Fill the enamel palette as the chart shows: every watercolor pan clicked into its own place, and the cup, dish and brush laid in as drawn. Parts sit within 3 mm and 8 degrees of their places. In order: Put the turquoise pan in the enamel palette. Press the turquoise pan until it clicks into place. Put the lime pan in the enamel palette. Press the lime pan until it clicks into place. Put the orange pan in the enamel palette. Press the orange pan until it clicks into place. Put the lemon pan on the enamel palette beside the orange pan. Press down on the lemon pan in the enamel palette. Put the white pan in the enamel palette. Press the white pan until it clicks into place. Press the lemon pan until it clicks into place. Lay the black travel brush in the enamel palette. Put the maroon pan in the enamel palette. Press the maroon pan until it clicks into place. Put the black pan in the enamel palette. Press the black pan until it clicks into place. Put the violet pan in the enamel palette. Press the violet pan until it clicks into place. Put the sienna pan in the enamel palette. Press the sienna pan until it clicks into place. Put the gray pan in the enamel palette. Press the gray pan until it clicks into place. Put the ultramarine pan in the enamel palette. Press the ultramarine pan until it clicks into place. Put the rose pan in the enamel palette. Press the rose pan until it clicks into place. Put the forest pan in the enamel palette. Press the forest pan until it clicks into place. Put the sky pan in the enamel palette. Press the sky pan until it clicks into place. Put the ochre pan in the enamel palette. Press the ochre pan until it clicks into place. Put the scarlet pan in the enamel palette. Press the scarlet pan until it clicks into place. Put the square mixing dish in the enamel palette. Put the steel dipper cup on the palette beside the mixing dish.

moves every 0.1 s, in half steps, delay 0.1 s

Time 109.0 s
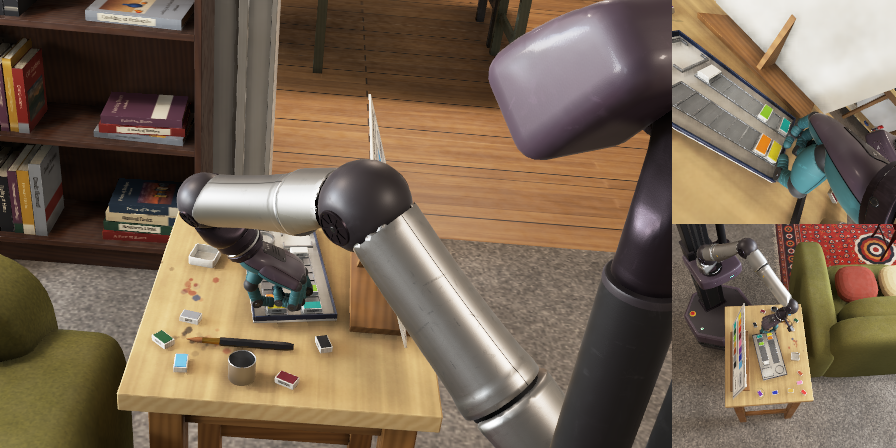C531 R493698509500600501599500516000t518536605i518560607m507543572r490540565l478539558e516609439

R503508488m500500502
R502508496
hold
R500502504
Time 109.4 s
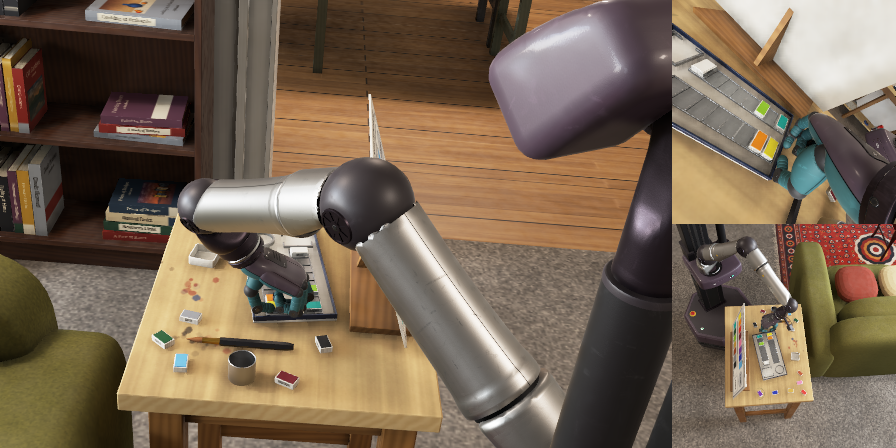C531 R494699507500600501599500516004t518533606i518561608m506543574r490540566l478539560e516608438

R501500507
R501500509
R502500510
R501498507
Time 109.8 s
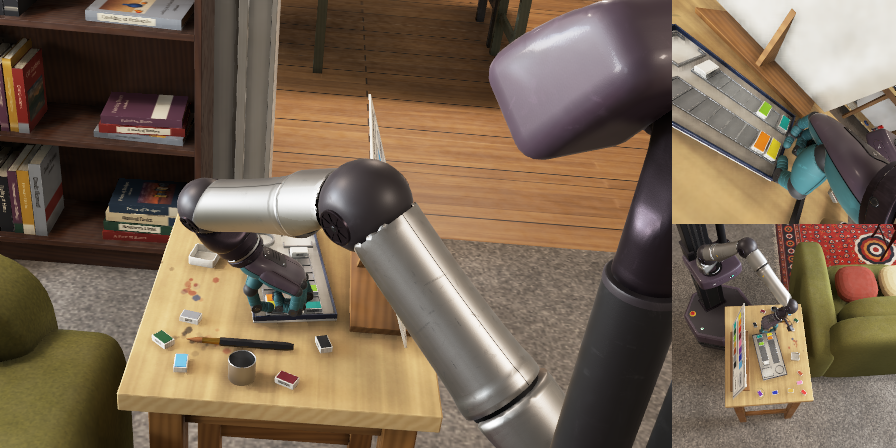C531 R493700508500600501599500516004t518533606i518561608m506543574r490540566l478539560e516608439

R503496503
R501492503
R501488503
hold
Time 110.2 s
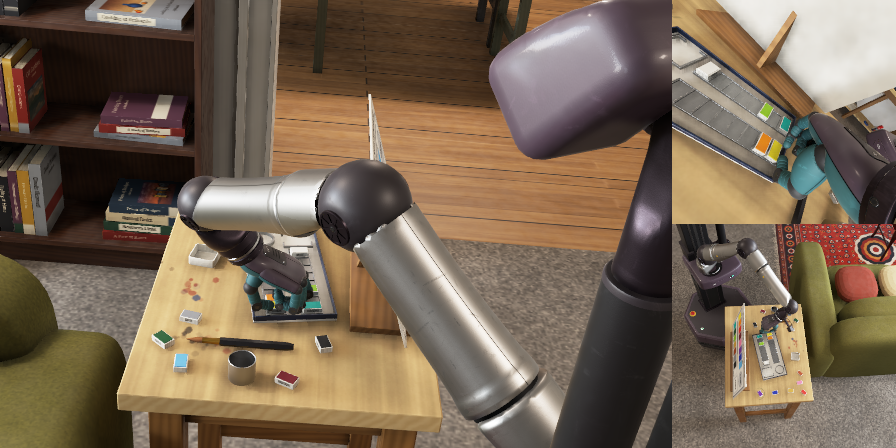C531 R493699509500600500599500516004t518533606i518561608m506543574r490540566l478539560e516609439

hold
hold
hold
R501500509
R498502516
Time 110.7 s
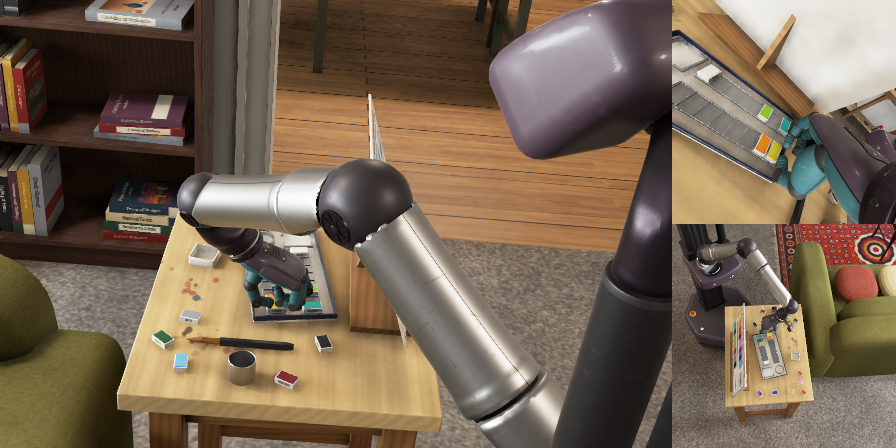C531 R493698509500600501599500516004t518533606i518561608m506543574r490540566l478539560e516609439

R499506517
R500508511
R500512504
R502518501
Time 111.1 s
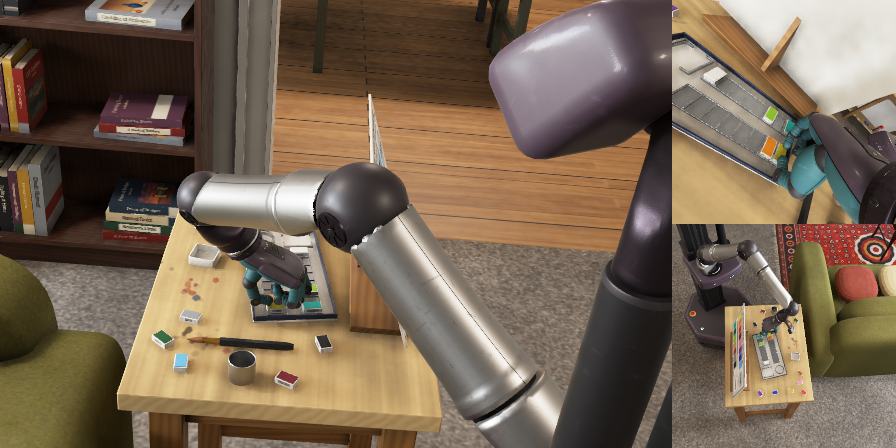C531 R493699512500600500599500516004t518533606i518561608m506543574r490540566l478539560e516611441

R503524499
R503530499
R501530498t500499501
Ri500501503
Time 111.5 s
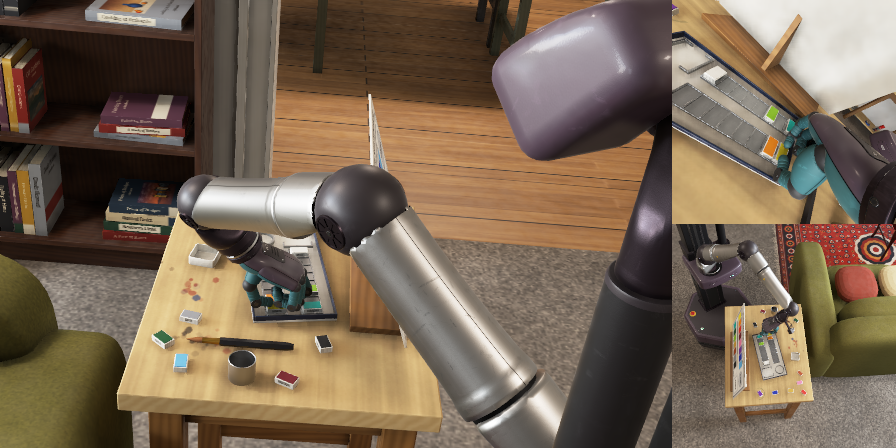C531 R493700512500600501599500516003t517534605i518561605m506543574r490540566l478539560e515611441

hold
Rt500498503
Ri499501504
Ri499501505
R500524500t500494504i499505506
R500516500t500493504i498505506
R500506500496500500500t500493504i498507506
R500496500t500492504i498508506
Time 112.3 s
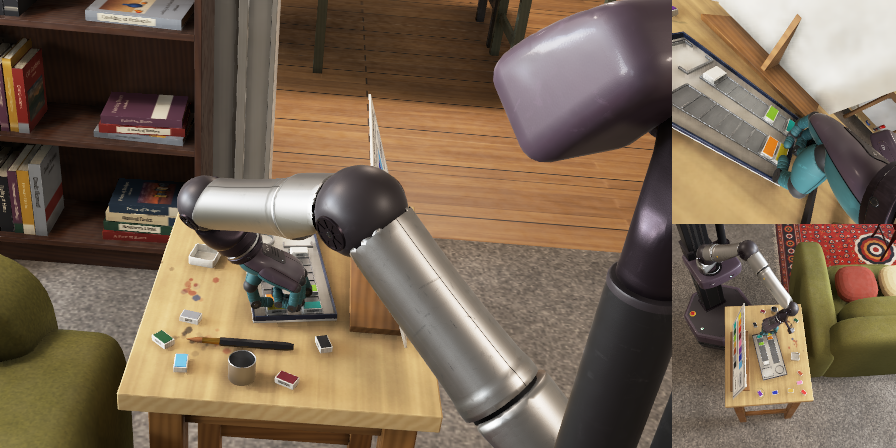C531 R493700512500600502599500516005t517532606i518561606m506543574r490540566l478539560e515611441

R501488503t500497502i499504504
R502486512t500502499i500499500m500500499r500500499
R502488520t501508496i501494497m500500497r500500497l501500497
R500492526t501510495i502491495
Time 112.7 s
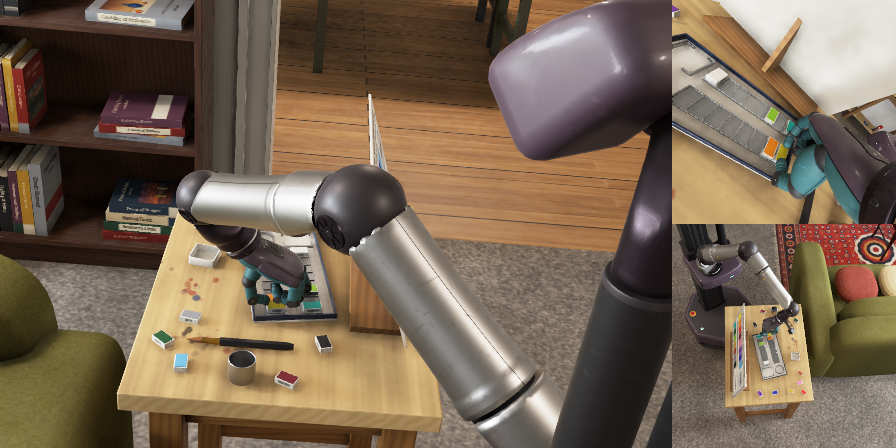C531 R493699513500600500599500516007t517531607i518562608m507543574r490540566l478539560e515611441

R498498525m500500497r500500497
R499504517t499498502i499504502m500500502r500500502l500500502
R501508509t499495503l500500502
R503506503
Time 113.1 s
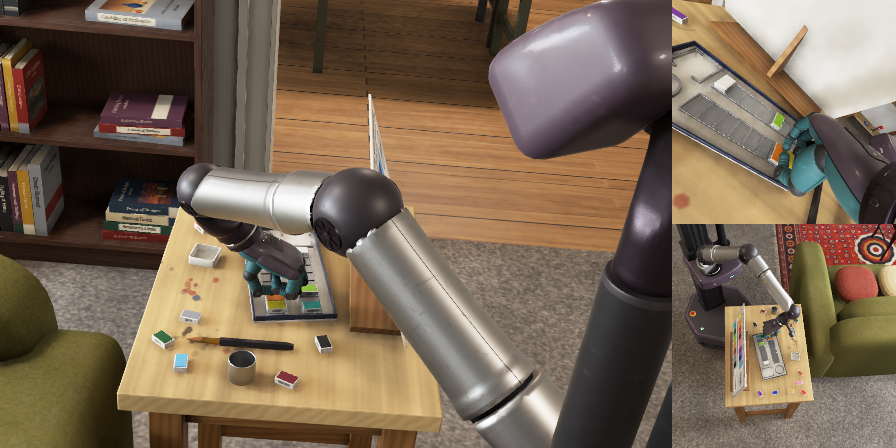C531 R492699517500600500599500516000t518537605i519558606m507543572r491540564l479539558e515614444

R503504499m500500502l500500501
R504502495
R504502491
R503500488
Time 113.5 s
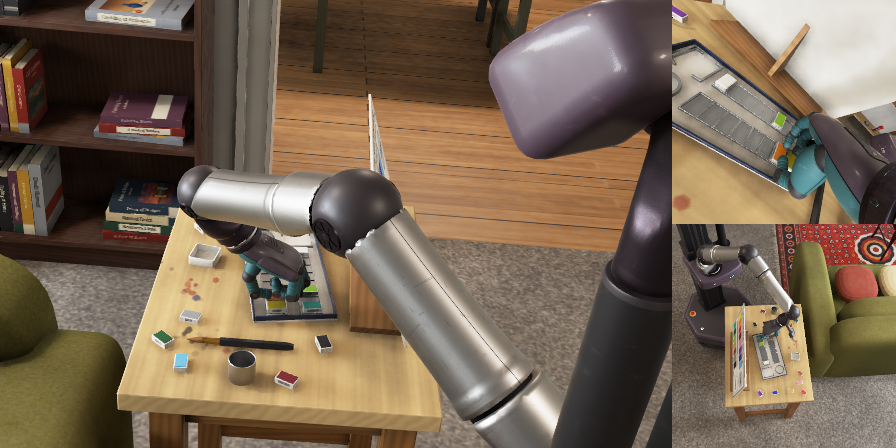C531 R492700516500600500599500516004t517533606i518561608m507543574r491540566l479539559e515614444

R503498488
hold
R504496495
R503492497
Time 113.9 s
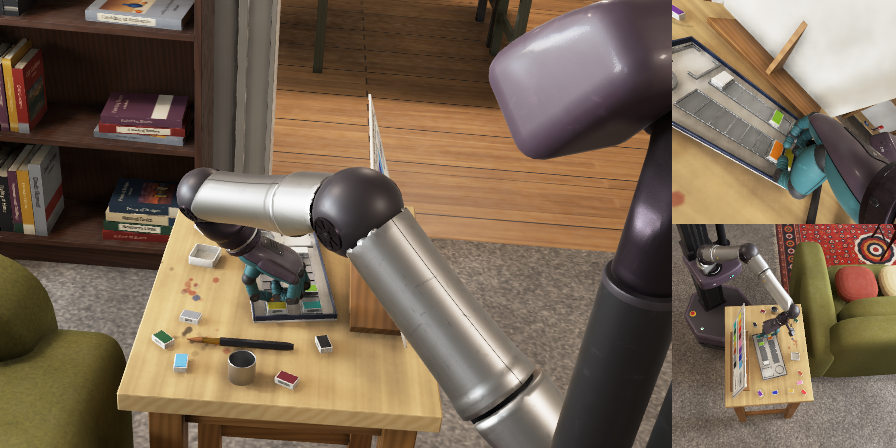C531 R492699515500600500599500516004t517533606i518561608m507543575r491540566l479539559e515613443

R504488495
hold
hold
hold
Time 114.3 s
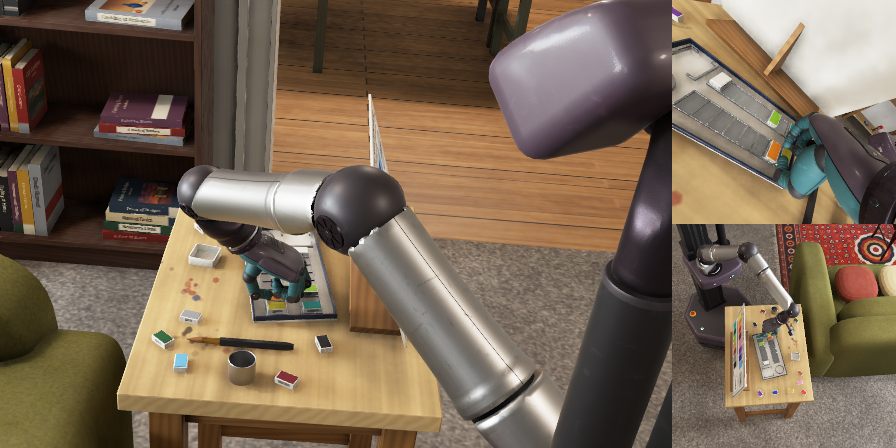C531 R492698514500600500599500516004t517533606i518561608m507543575r491540566l479539559e515612442

hold
R502500490
R503502482
R501504481
R501506487
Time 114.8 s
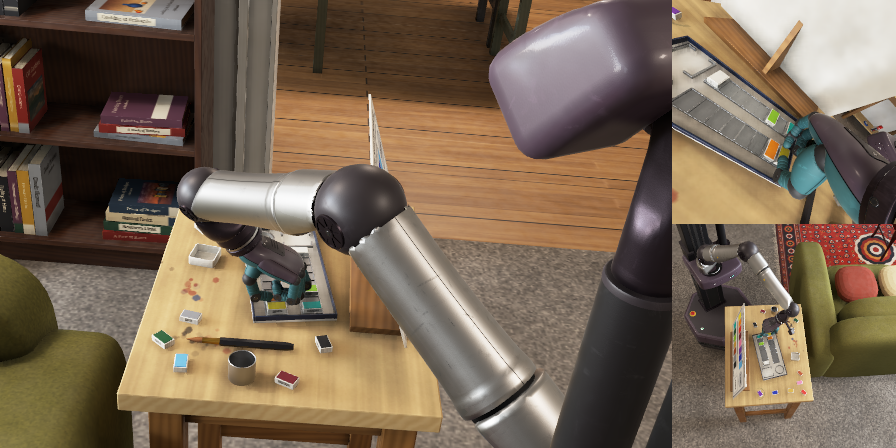C531 R493698513500600500599500516004t517533606i518561608m507543575r491540566l479539559e515612442

R502512494
R503520497
R503524499
R503528499
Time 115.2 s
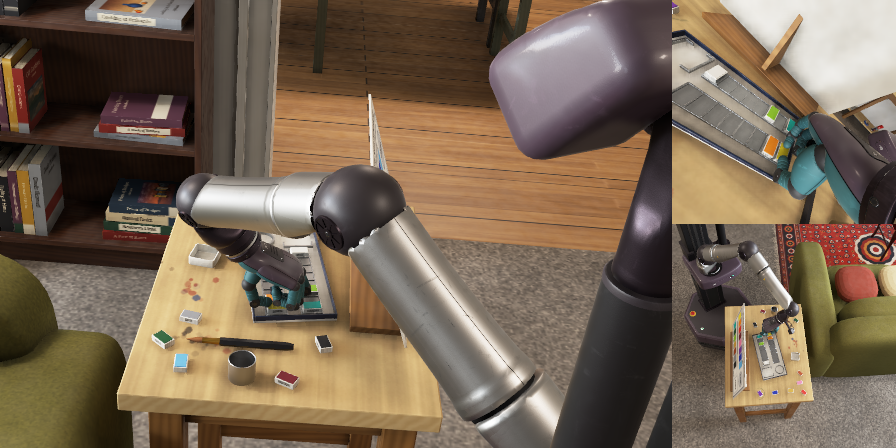C531 R492700512500600500599500516004t517533606i518561607m507543575r491540566l479539559e515611441

R503528499
Ri500500502
Rt501499502
Ri500500503
Rt501498503
Ri499500504
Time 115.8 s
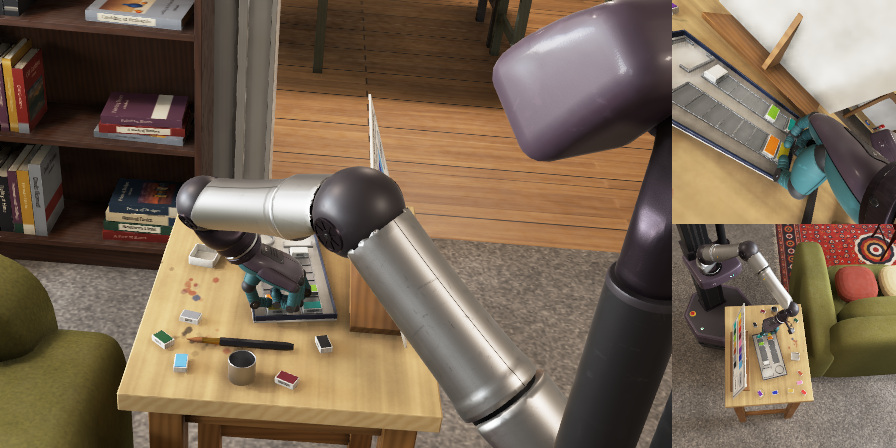C531 R493701512500600501599500516003t517533605i518561606m507543575r491540566l479539559e514612441

R503520499t501494504i499504504
R503502499i499505504
R501482498t501494504i499506504
R500474496498492499500t500493504i498507505
R499470491500484500500t500495502i498506503
R498476484502470501500t500500499i500501500
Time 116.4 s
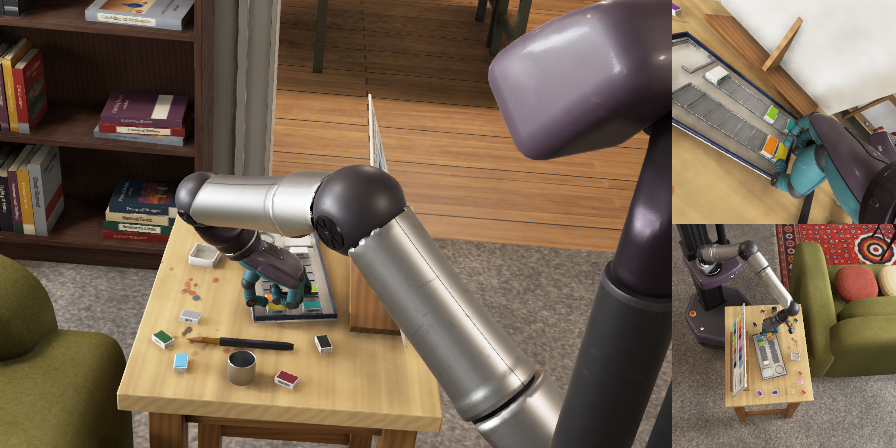C531 R492699512500600500598500518013t518527609i517566611m507543575r491540566l479539559e515611441

R495486476504456502500t500503498i501498498
R489492469504444502500i501497497
R487496464506434502500e532444450
R486498462506428502500
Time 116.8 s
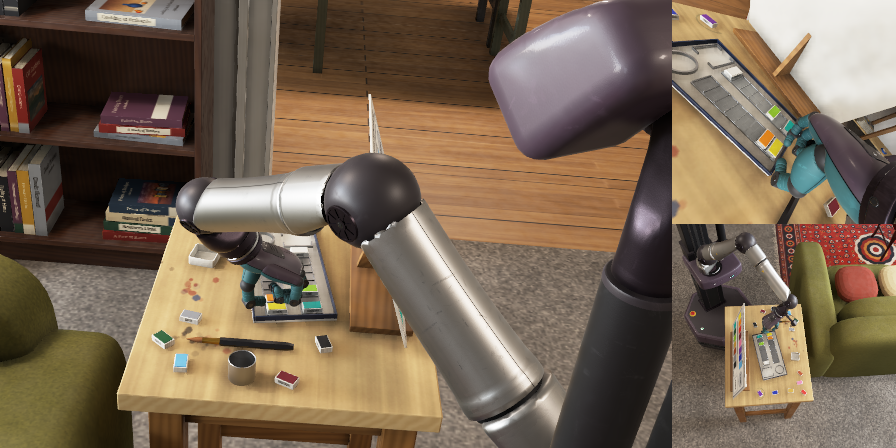C531 R490696508499600502589500545010t518529607i518564608m507543575r491540566l479539559e519602432

R486498462505426504500
R486498462505424504500
R486498460505424504500
R486500460504424506500
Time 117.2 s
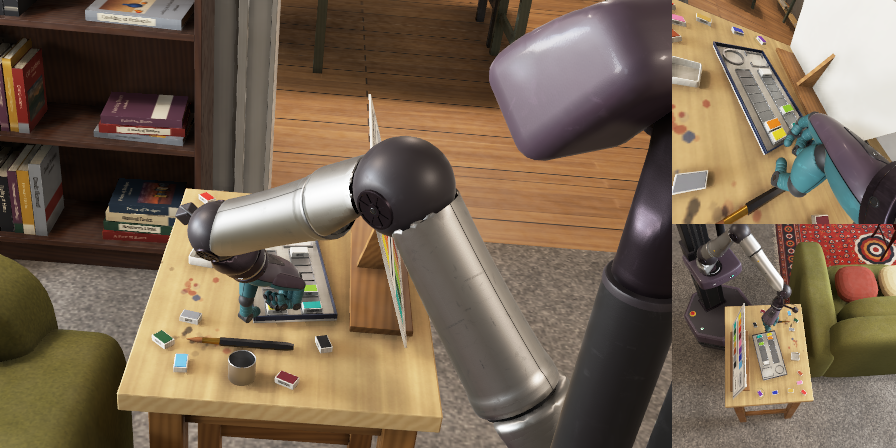C531 R488696503496600504567500574009t518530607i518564608m507543575r491540566l479539559e524596427

R486500460502424505500
R486500462502426505500
R487498464502430505500
R487498469502440505500
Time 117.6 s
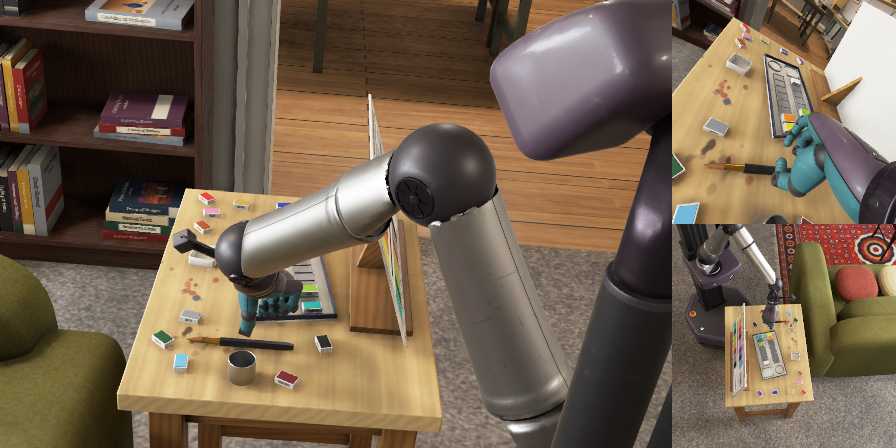C531 R485696497492600503531500595009t518530607i518564608m507543575r491540566l479539559e531589421

R491498475500450504500
R495502481500466504500
R498506488499478502500
R500508494
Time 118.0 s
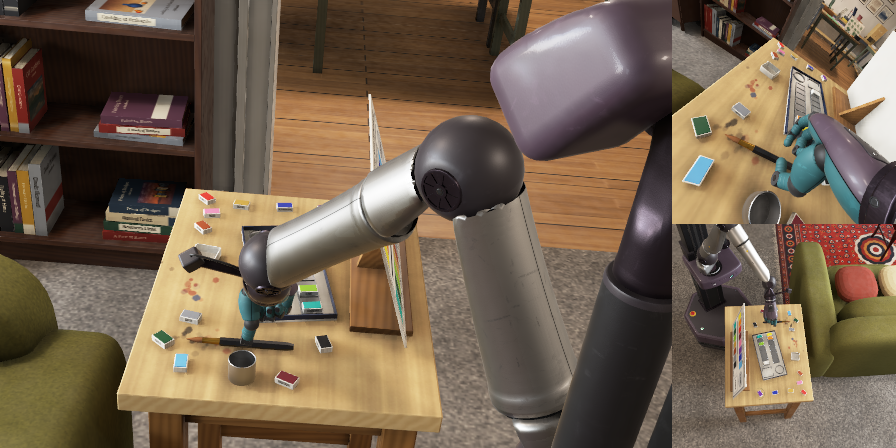C531 R483697492490599501504500600009t518530607i518564608m507543575r491540566l479539559e537585419

R502506496
R501504498
hold
hold
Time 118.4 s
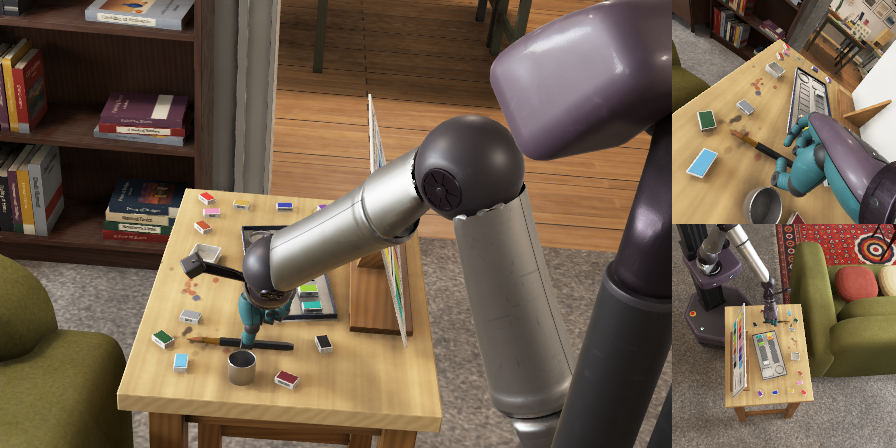C531 R483698492490599500502500600009t518530607i518564608m507543575r491540566l479539559e537586419

hold
R503512499
R503526499500502500500
R503532499
R503530499t499503499i500495500
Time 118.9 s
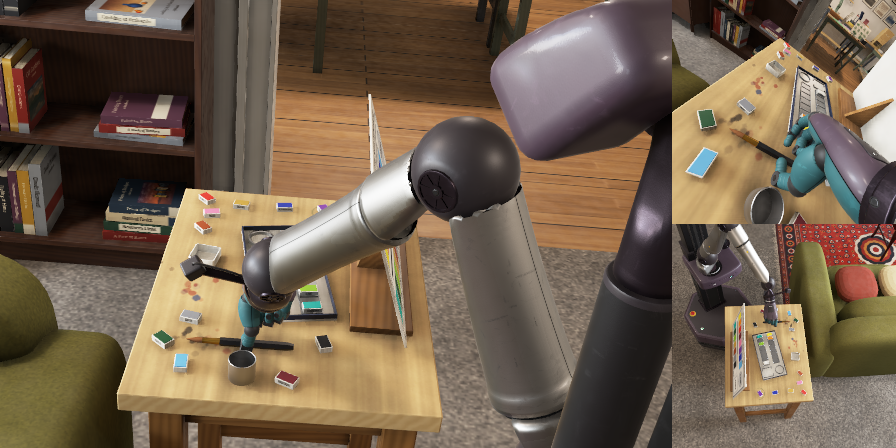C531 R483699492490599500502500600009t518530607i518564608m507543575r491540566l479539559e535586420

R504520500
R504514500t500502500i501495500
R503504499t500502500i500495500
Rt500502500i500495500
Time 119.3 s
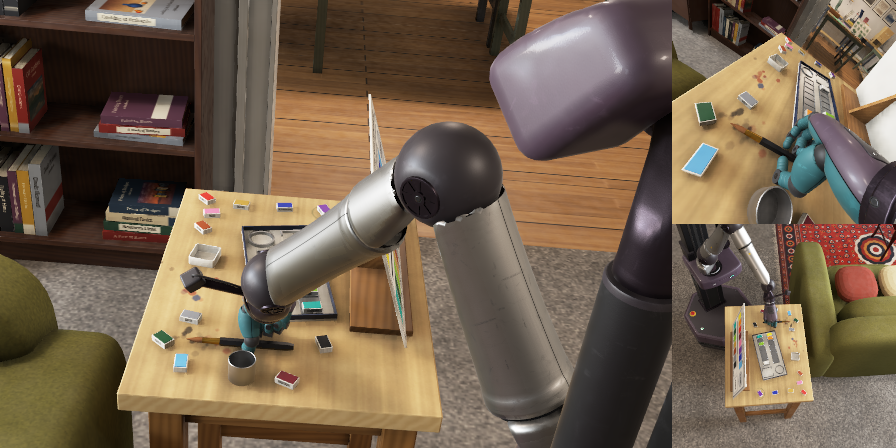C531 R483704492490599500503500600004t517532606i518560608m507543575r491540566l479539559e532588420

Rt500503500i500495500
Rt500500499i500499499m500500499
R503492499t501503498i501497497m500500498r500500499l500500499
R502482501m500500497r500500497l500500497
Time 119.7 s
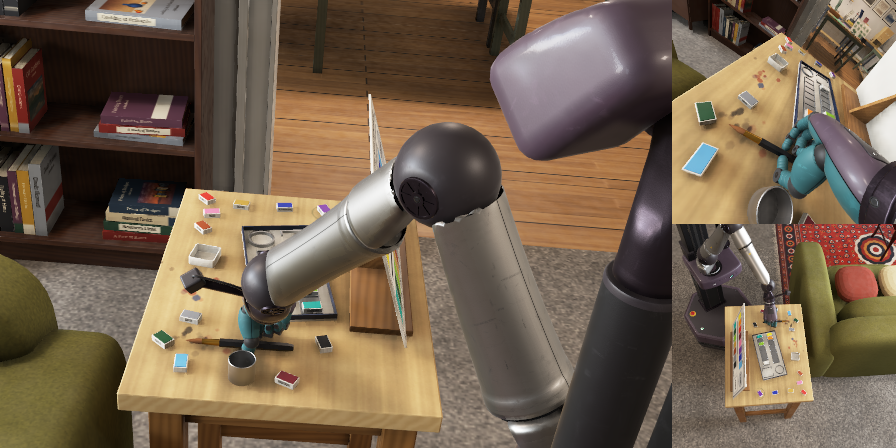C531 R483704492490599500503500600002t517533606i518557608m507543574r491540566l479539559e532588420

R504470506502506501500t501504499i501496499m500500497
R507462514502516501500m500500497r500500497
R513464527500530500500t500505498i501495498m500500497r499500497l501501498
R516468539499544502500t500506497i501494497m500500497l501501498
